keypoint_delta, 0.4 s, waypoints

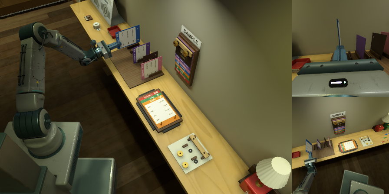R -172 877 1088, 87 -9 48, 48 2 -88, 1. Base. Camera 984, -1 79 61, 100 1 0

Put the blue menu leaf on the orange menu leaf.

R498419496504500494500500502 B500500500
